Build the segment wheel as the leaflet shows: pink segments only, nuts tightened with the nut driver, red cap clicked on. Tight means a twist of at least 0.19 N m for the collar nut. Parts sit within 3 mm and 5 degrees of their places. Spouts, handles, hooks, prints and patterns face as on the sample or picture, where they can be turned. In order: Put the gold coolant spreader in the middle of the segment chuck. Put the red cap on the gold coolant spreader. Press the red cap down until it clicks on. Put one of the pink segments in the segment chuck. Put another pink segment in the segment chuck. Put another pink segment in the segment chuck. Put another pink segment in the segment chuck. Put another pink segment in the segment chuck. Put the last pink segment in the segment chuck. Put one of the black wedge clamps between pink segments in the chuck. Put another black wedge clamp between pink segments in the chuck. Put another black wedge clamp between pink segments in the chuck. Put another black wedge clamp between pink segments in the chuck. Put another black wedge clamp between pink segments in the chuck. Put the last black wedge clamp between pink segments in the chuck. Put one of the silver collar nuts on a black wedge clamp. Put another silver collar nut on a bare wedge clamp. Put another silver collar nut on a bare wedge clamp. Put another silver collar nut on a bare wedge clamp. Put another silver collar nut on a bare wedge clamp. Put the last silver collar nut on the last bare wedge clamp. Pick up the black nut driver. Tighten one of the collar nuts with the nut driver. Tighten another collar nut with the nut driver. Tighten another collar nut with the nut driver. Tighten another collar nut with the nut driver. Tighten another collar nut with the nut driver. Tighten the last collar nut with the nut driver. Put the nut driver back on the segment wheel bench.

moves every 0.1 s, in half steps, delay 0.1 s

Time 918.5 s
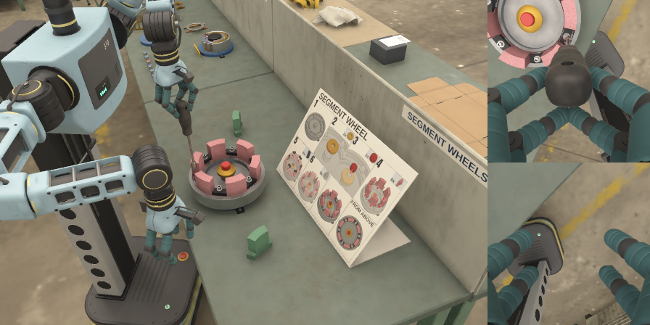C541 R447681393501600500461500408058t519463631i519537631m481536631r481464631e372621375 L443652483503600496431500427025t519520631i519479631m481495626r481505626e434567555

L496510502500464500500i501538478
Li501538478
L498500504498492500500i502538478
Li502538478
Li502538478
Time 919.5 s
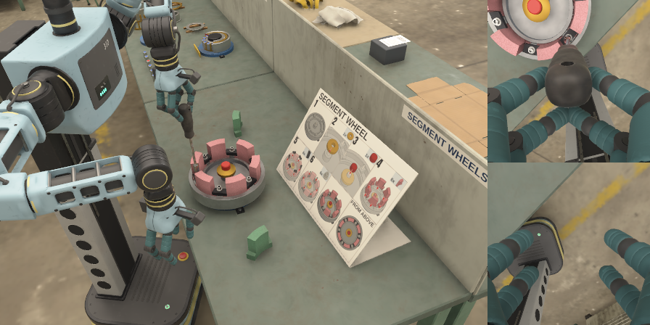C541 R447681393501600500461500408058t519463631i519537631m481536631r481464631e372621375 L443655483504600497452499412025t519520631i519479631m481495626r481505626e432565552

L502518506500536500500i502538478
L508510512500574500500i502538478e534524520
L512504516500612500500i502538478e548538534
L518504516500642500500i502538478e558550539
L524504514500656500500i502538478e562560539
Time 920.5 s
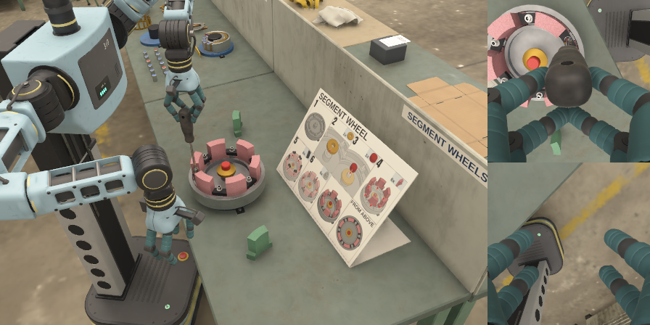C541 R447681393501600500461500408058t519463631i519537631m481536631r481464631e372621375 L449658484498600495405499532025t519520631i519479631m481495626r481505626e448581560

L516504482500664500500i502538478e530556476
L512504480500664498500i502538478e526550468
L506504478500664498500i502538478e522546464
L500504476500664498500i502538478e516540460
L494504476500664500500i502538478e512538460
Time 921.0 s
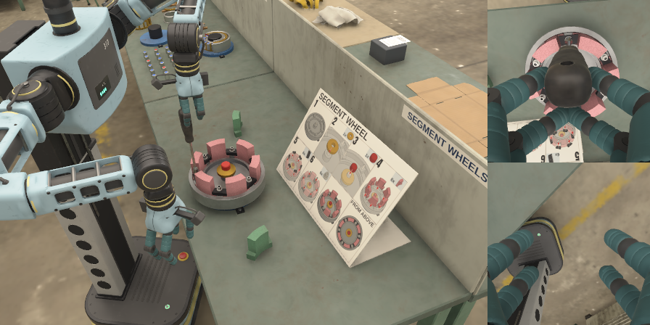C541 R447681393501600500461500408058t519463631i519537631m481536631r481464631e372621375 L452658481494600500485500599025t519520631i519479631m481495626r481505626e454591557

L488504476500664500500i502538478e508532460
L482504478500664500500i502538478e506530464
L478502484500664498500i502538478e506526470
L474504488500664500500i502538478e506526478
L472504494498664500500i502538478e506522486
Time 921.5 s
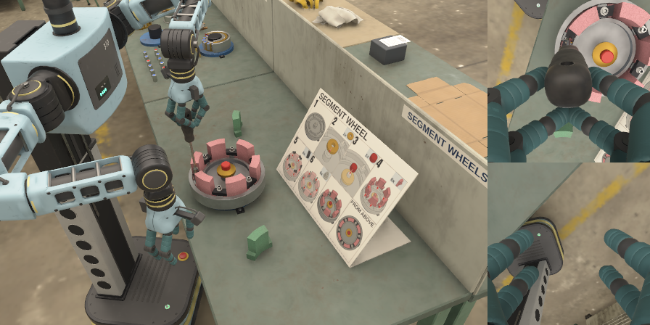C541 R447681393501600500461500408058t519463631i519537631m481536631r481464631e372621375 L450658476497600505581500558025t519520631i519479631m481495626r481505626e455597550

L470504500500664500500i502538478e506522494
L470504506498664500500i502538478e506520500
L472504512500664500500i502538478e508522508
L474504518500664500500i502538478e508518516
L478504522500664500500i502538478
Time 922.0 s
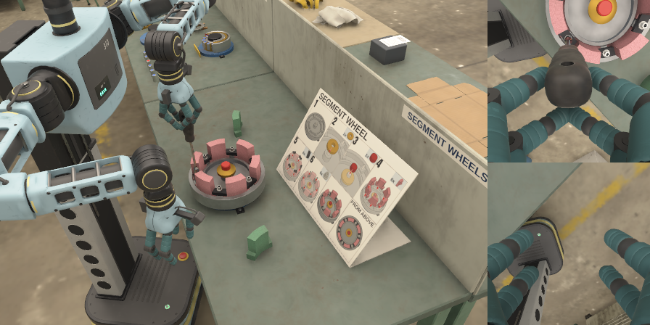C541 R447681393501600500461500408058t519463631i519537631m481536631r481464631e372621375 L445658475503600505589500455025t519520631i519479631m481495626r481505626e456601549

L484504526500664500500i502538478
L488504528500656500500i502538478
L492504522500616500500i502538478e508518526
Li502538478
Li502538478
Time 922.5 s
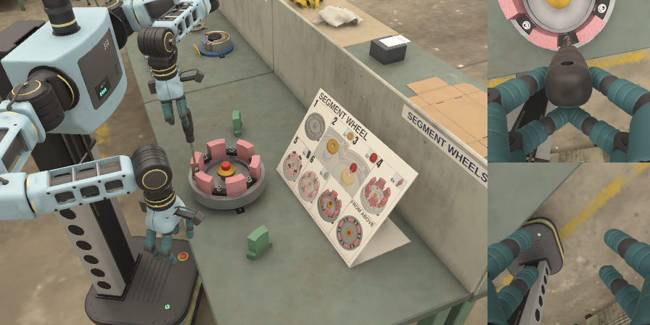C541 R447681393501600500461500408058t519463631i519537631m481536631r481464631e372621375 L443658479506600500507499400025t519520631i519479631m481495626r481505626e458605554

L498502504500512502500i502538478
Li502538478
Li502538478
Li502538478
Li502538478
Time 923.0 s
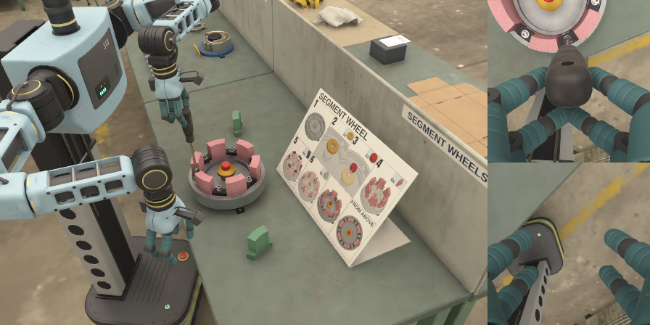C541 R447681393501600500461500408058t519463631i519537631m481536631r481464631e372621375 L443658480505600499493499400025t519520631i519479631m481495626r481505626e458605555

L498498502500498500500i502538478
L498496500500488500500i502538478
L498494496500458500500i502538478
L498494490500424500500i502538478
L502496484500388500500i502538478e492482472
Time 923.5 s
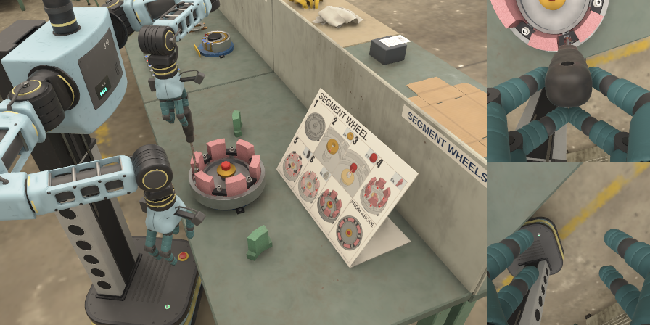C541 R447681393501600500461500408058t519463631i519537631m481536631r481464631e372621375 L443658479505600500504499400025t519520631i519479631m481495626r481505626e458605554

L506498482500364500500i502538478e490478470
L512498482500350498500i502538478e488476468
L516498484500342498500i502538478e490480476
L522498488500340498500i502538478e490480480
L524498492498340500500i502538478e492484488
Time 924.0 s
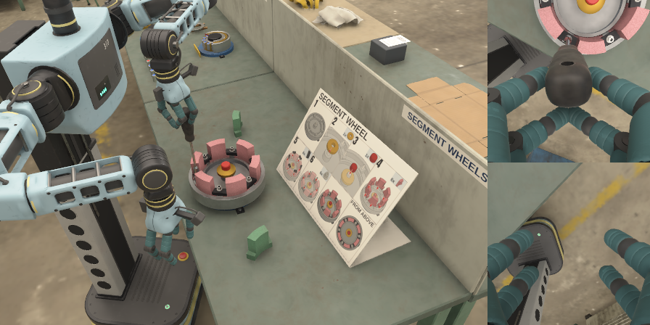C541 R447681393501600500461500408058t519463631i519537631m481536631r481464631e372621375 L445658476504600505583500444025t519520631i519479631m481495626r481505626e457601549

L526498498498340500500i502538478e494484496
L526498504500340500500i502538478e496486504
L524498510500338500500i502538478e496482510
L522498516500338500500i502538478e494476516
L518498522500338498500i502538478
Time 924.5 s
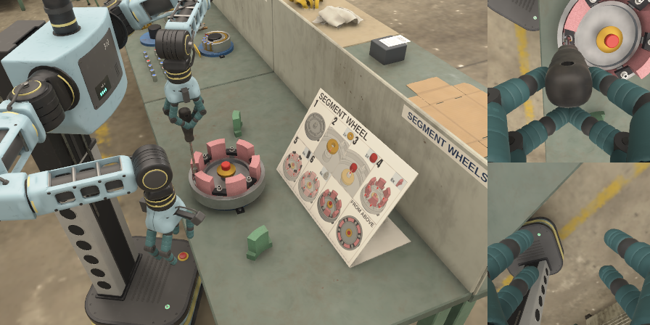C541 R447681393501600500461500408058t519463631i519537631m481536631r481464631e372621375 L450658475498600505589500546025t519520631i519479631m481495626r481505626e455598549

L514498526500340500500i502538478
L508498528500340500500i502538478e492472532
L504498530500340500500i502538478e488468534
L498498530500338500500i502538478e484462534
L492498528500338500500i502538478e482460532
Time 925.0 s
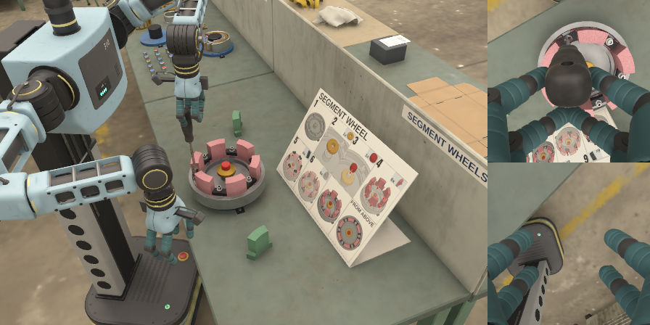C541 R447681393501600500461500408058t519463631i519537631m481536631r481464631e372621375 L452658480495600501501499600025t519520631i519479631m481495626r481505626e454592555

L486498526500338500500i502538478e476454528
L482498524500338500500i502538478e472450522
L478498520500340500500i502538478e466446514
L474498516498340500500i502538478e462444506
L470498510498338500500i502538478e456442494
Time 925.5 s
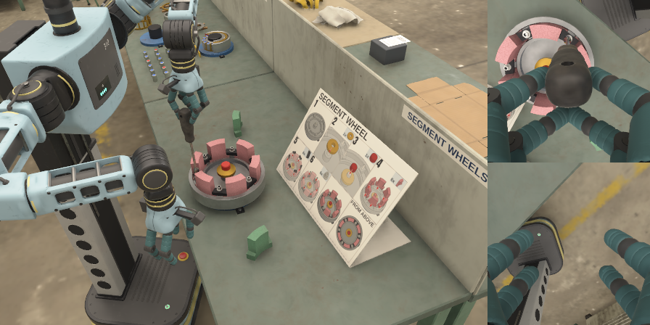C541 R447681393501600500461500408058t519463631i519537631m481536631r481464631e372621375 L450658484497600496412500547025t519520631i519479631m481495626r481505626e449583560

L470498504498338500500i502538478e450440483
L472498498498338500500i502538478e444440469
L474498494498338500500i502538478e438442459
L476498488498338500500i502538478e433446449
L480498484498346500500i502538478e433454445
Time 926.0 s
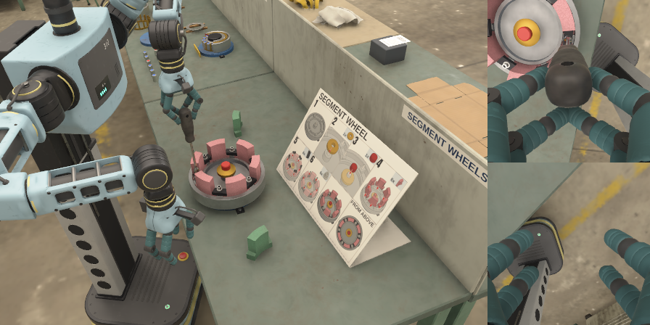C541 R447681393501600500461500408058t519463631i519537631m481536631r481464631e372621375 L445658484503600495417500444025t519520631i519479631m481495626r481505626e439571557

L486498488500388500500i502538478e452468454
L492498494500434500500i502538478
Li502538478
Li502538478
Li502538478
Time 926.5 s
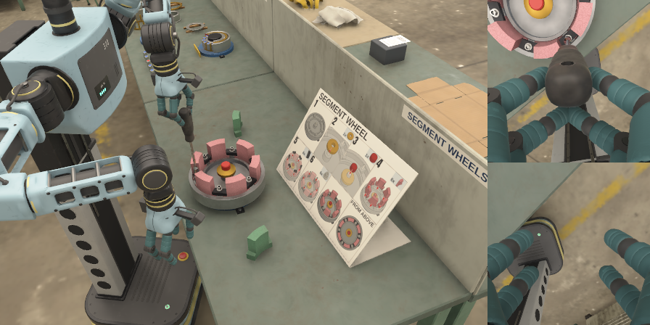C541 R447681393501600500461500408058t519463631i519537631m481536631r481464631e372621375 L443658482505600498463500407025t519520631i519479631m481495626r481505626e431565549

Li502538478
L498500502498502500500i502538478
L498502504498518500500i503538478
L500506508500540500500i503538478
L506506514500580500500i503538478
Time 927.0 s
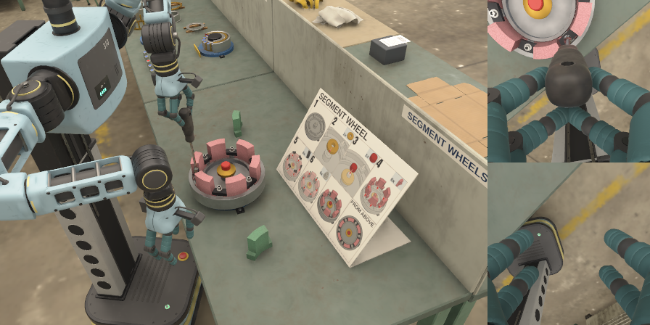C541 R447681393501600500461500408058t519463631i519537631m481536631r481464631e372621375 L443658482505600497460499408025t519520631i519479631m481495626r481505626e431565549

L512504518500618500500i503538478e552538541
L518502520500644500500i503538478e562550547
L522502518500658500500i503538478e564560545
L526502512500664500500i503538478e564566537
L528500506500666500500i503538478e558568527
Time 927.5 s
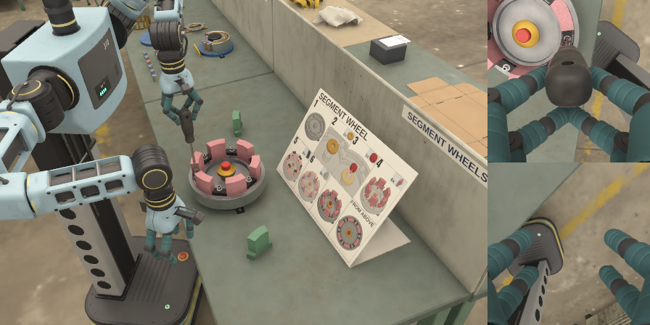C541 R447681393501600500461500408058t519463631i519537631m481536631r481464631e372621375 L446659484501600495405499467025t519520631i519479631m481495626r481505626e440572557

L528500500500666500500i503538478e552566513
L526500494500666500500i503538478e546564502
L522500488500666500500i503538478e540562490
L518500482498666500500i503538478e534558480
L514500478498666500500i503538478e526552470
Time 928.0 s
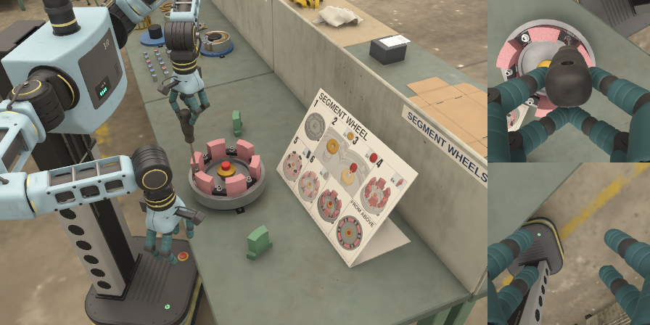C541 R447681393501600500461500408058t519463631i519537631m481536631r481464631e372621375 L451659483495600497429499571025t519520631i519479631m481495626r481505626e450585560

L508500476500666500500i503538478e522548464
L500500474500668498500i503538478e516542460
L494500474500668500500i503538478e512536460
L488500474498666500500i503538478e508530460
L484500478498666500500i503538478e508532464
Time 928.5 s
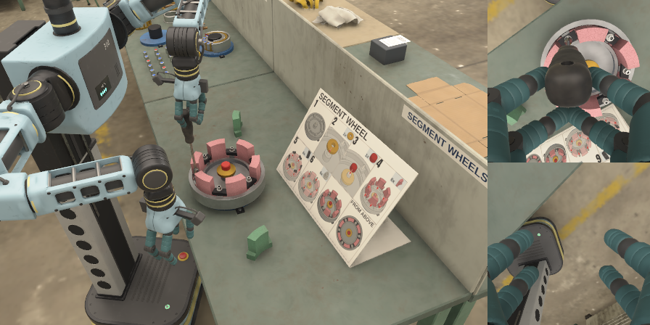C541 R447681393501600500461500408058t519463631i519537631m481536631r481464631e372621375 L452659478495600503533499594025t519520631i519479631m481495626r481505626e455594553

L476500482500666500500i503538478e506526470
L472500486500666500500i503538478e504524474
L470500494500666500500i503538478e504520482
L468500498500666500500i503538478e504518490
L470500506500666500500i503538478e506520500
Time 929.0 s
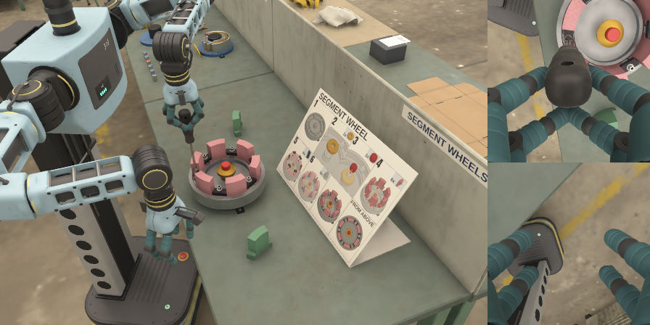C541 R447681393501600500461500408058t519463631i519537631m481536631r481464631e372621375 L448659475500600506599499512025t519520631i519479631m481495626r481505626e456598548

L470500512500666500500i503538478e508520508
L474500518500666500500i503538478e510522518
L478500524500666500500i503538478e510520524
L482500528500666500500i503538478e510522530
L488498528500658500500i503538478e510522534
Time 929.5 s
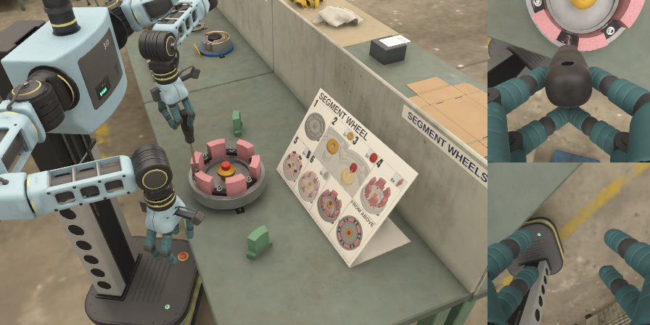C541 R447681393501600500461500408058t519463631i519537631m481536631r481464631e372621375 L443659477505600502554499416025t519520631i519479631m481495626r481505626e457602550

L492498522500618500500i503538478
Li503538478
Li503538478
Li503538478
Li503538478
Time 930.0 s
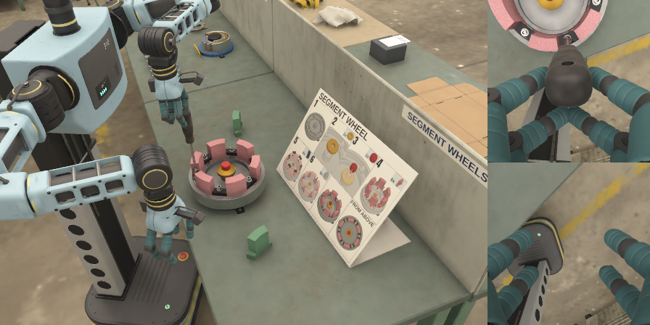C541 R447681393501600500461500408058t519463631i519537631m481536631r481464631e372621375 L442659480506600499495499400025t519520631i519479631m481495626r481505626e458605555

Li503538478
L498498504500500500500i503538478
L498494502500498500500i503538478
L498492500500490500500i503538478
L500490496500460500500i503538478
L502494490500424500500i503538479m500518489
L506496486500388500500i503538478e492482476
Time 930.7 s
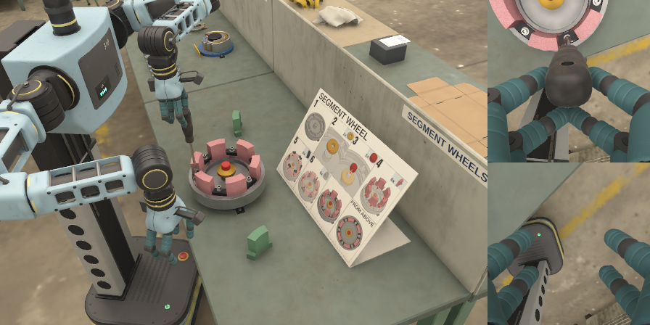C541 R447681393501600500461500408058t519463631i519537631m481536631r481464631e372621375 L442658480505600499501499400025t519520631i519479631m481495626r481505626e458605554

L510498482500362500500i503538478e490478472
L514498482500350500500i503538478e490476474
L516498484498342500500i503538478e490480476
L520498488498340498500i503538478e492482484
L522498494500340498500i503538478e492482488
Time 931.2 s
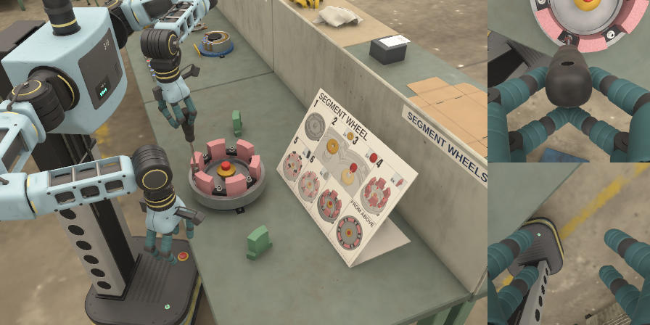C541 R447681393501600500461500408058t519463631i519537631m481536631r481464631e372621375 L444658476503600504577500436025t519520631i519479631m481495626r481505626e457601549

L524498500500340500500i503538478e494482496
L524498504500340500500i503538478e494482502
L522498510498338500500i503538478e494480510
L522498516500338498500i503538478e494478516
L518498520500338500500i503538478e494476522
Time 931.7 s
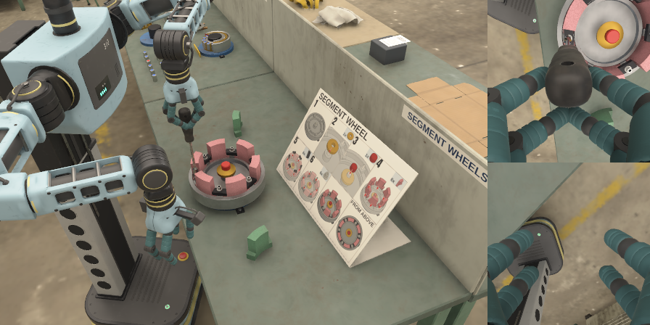C541 R447681393501600500461500408058t519463631i519537631m481536631r481464631e372621375 L449658475499600505593500537025t519520631i519479631m481495626r481505626e455597549

L514498524500340500500i503538478e494474526
L508498526500340500500i503538478e492472530
L504498528500340500500i503538478e488468532
L498498530500338500500i503538478e486466532
L492498530500338500500i503538478e482460532
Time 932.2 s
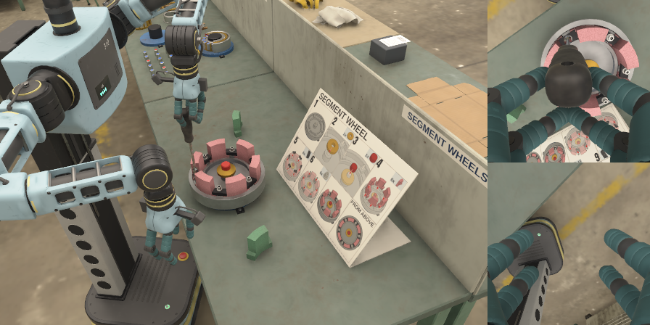C541 R447681393501600500461500408058t519463631i519537631m481536631r481464631e372621375 L452658479495600501510499599025t519520631i519479631m481495626r481505626e454592555

L486496526500338500500i503538478e476454526
L482498524500338500500i503538478e472450520
L478498520500340500500i503538478e466448512
L474498514498340500500i503538478e462444504
L472498508498338500500i503538478e456442492
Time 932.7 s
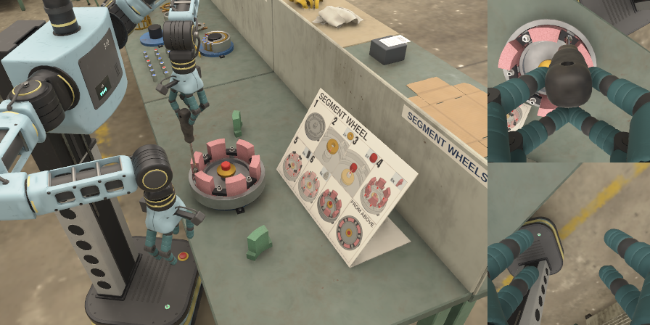C541 R447681393501600500461500408058t519463631i519537631m481536631r481464631e372621375 L450658484497600497417500556025t519520631i519479631m481495626r481505626e449583559

L470498504498338500500i503538478e450440481
L472498498500338500500i503538478e446442471
L474498494500338500500i503538478e440444461
L478498488500338500500i503538478e435448451
L482498486498346500500i503538478e435454447
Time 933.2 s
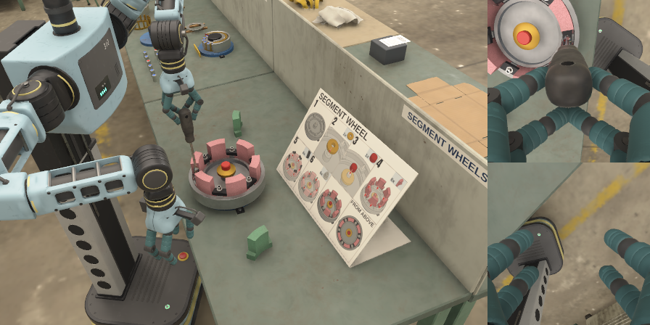C541 R447681393501600500461500408058t519463631i519537631m481536631r481464631e372621375 L445658484502600496412500453025t519520631i519479631m481495626r481505626e439571556

L488498488498388500500t499476490i503538478
L492498494498434500500i503538478
Li503538478
Li503538478
Li503538478
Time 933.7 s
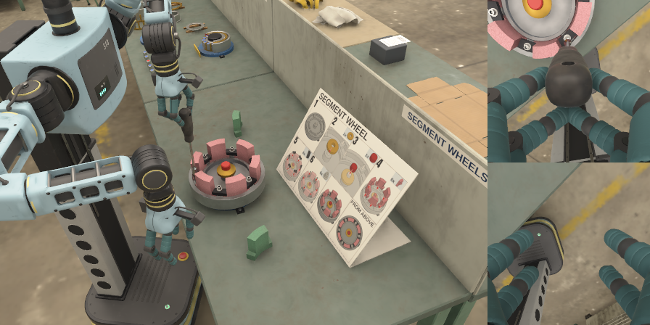C541 R447681393501600500461500408058t519463631i519537631m481536631r481464631e372621375 L443658481504600498464499407025t518520631i519479631m481495626r481505626e431565549

Lt501476490i503538478
Li503538478
L500500502500504500500i503538478
L504500502500510500500i503538478
L506504504500520500500i503538478
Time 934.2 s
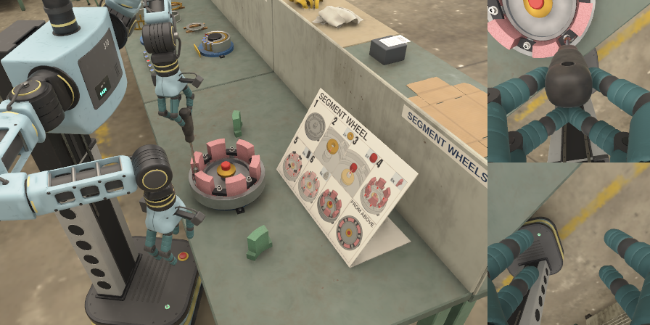C541 R447681393501600500461500408058t519463631i519537631m481536631r481464631e372621375 L443658481504600498465499406025t518520631i519479631m481495626r481505626e431565549

L506506506500536498500i503538478
L506504510500574498500i503538478
L508502514500614500500i503538478e548536536
L512502516500644500500i503538478e560548541
L518502516500658500500i503538478e562556539
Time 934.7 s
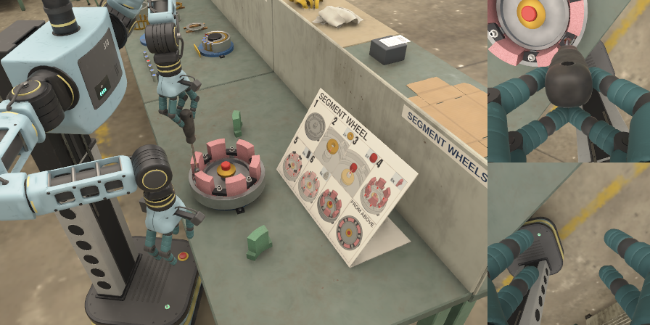C541 R447681393501600500461500408058t519463631i519537631m481536631r481464631e372621375 L444658482503600496436499424025t519520631i519479631m481495626r481505626e436569552

L520502512500664500500i503538478e560562533
L520502506500666500500i503538478e556566523
L520502500500666500500i503538478e550566513
L520502496500666500500i503538478e544564504
L518502492500668500500i503538478e538560494
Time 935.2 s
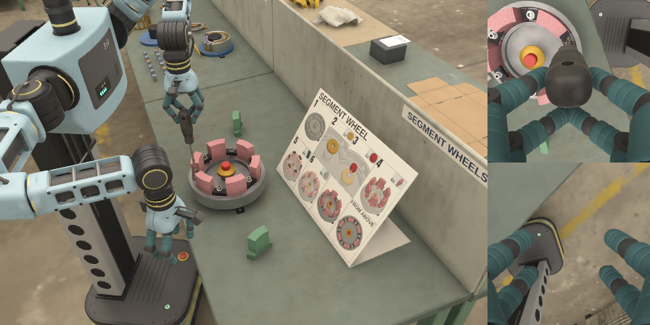C541 R447681393501600500461500408058t519463631i519537631m481536631r481464631e372621375 L448658483498600495402499521025t519520631i519479631m481495626r481505626e447580559

L514504488500668500500i503538478e534556484
L510504484500668500500i503538478e528552476
L506502482500666500500i503538478e524548470
L502502480500666498500i503538478e518544468
L496502480500666498500i503538478e514538466
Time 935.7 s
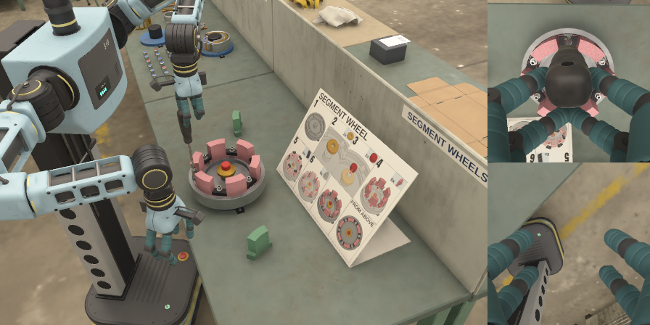C541 R447681393501600500461500408058t519463631i519537631m481536631r481464631e372621375 L451658481495600499477499597025t519520631i519479631m481495626r481505626e453590557

L490504482500668498500i503538478e510532466
L486502484500668500500i503538478e510532470
L482504486500668500500i503538478e508530472
L480504490500666500500i503538478m500519488e506526476
L478502494500666500500i503538478e506524484
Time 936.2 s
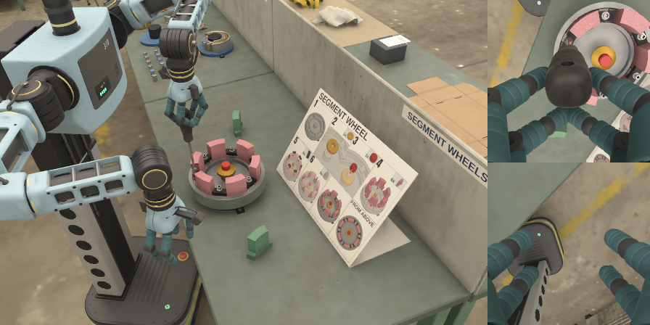C541 R447681393501600500461500408058t519463631i519537631m481536631r481464631e372621375 L450659477497600504577500563025t519520631i519479631m481495626r481505626e455597551

L476502498500668500500i503538478e506522490
L476502504500668500500i503538478e506520498
L476504508498668500500i503538478e508522506
L478502514498666500500i503538478e508522514
L482502518500666500500i503538478e510524520
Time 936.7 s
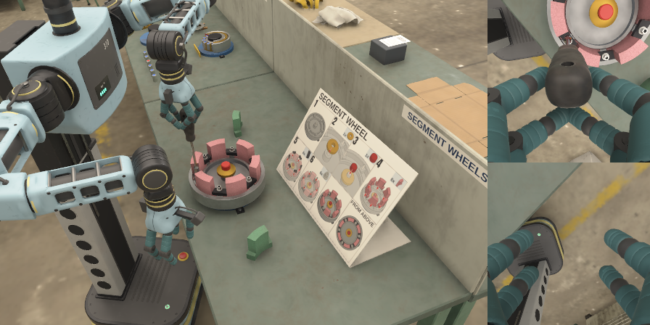C541 R447681393501600500461500408058t519463631i519537631m481536631r481464631e372621375 L446659476502600505591500458025t519520631i519479631m481495626r481505626e457601550

L486504520500668500500i503538478e510526524
L490504522500660500500i503538478e510526528
L492502518500618500500i503538478e506516522
Li503538478e504512512
L496502506500530500500i503538478
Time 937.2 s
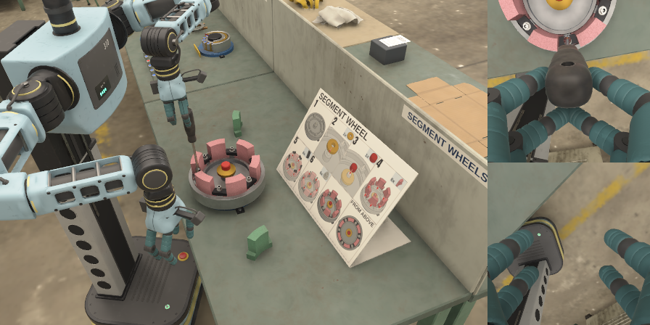C541 R447681393501600500461500408058t519463631i519537631m481536631r481464631e372621375 L444659479505600500508500400025t519520631i519479631m481495626r481505626e458605554

Li503538478
Li503538478
Li503538478
Li503538478
L496498502500496500500i503538479
L496496500500488500500i503538479
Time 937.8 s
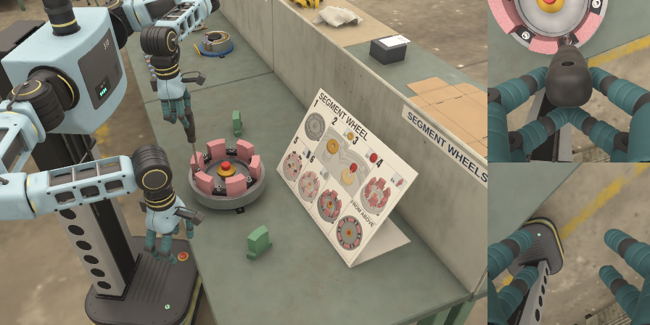C541 R447681393501600500461500408058t519463631i519537631m481536631r481464631e372621375 L444659480505600499495500400025t519520631i519479631m481495626r481505626e459605555

L494496496500458498500i503538478
L492496490498424496500i503538478e494484480
L496496486500388496500i503538479e490476470
L502498482500364498500i503538479e488474466
L510498482500350498500i503538479
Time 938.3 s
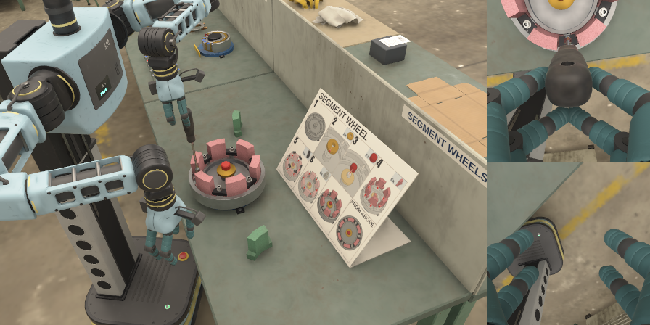C541 R447681393501600500461500408058t519463631i519537631m481536631r481464631e372621375 L443658478506600501527499404025t519520631i519479631m481495626r481505626e458603552

L516498484500342498500i503538479
L520498488500340498500i503538479e492484480
L522498494498340500500i503538479e492484486
L524498498498340498500i503538479m500518489e494482496
L524498504500340500500i503538479e496486506
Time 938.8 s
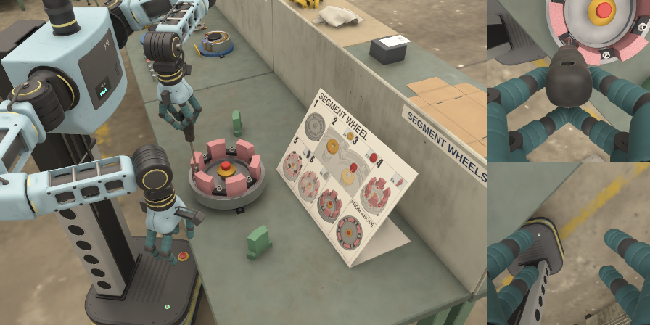C541 R447681393501600500461500408058t519463631i519537631m481536631r481464631e372621375 L446658475502600507597499474025t519520631i519479631m481495626r481505626e456600547

L524498510500338500500i503538479e496484512
L522498516500338500500i503538479e496482520
L520498522500338500500i503538479e496478526
L514498524500340500500i503538479e496478532
L508498528500340500500i503538479e494472536
